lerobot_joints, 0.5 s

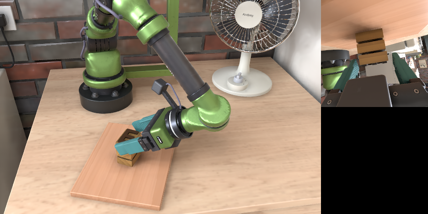R joints -8 48 29 96 -84 127 -52, 308 60 83, -43 -73 -53, 87 -50 0, 78. Camera 866 42 538, -82 13 -56, 15 99 1
{"j1.pos": -7.7, "j2.pos": 48.2, "j3.pos": 28.9, "j4.pos": 95.6, "j5.pos": -83.8, "j6.pos": 127.4, "j7.pos": -51.6, "grip.pos": 83}

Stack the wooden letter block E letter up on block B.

{"j1.pos": -7.2, "j2.pos": 44.8, "j3.pos": 30.4, "j4.pos": 94.8, "j5.pos": -84.6, "j6.pos": 130.6, "j7.pos": -55.3, "grip.pos": 83}
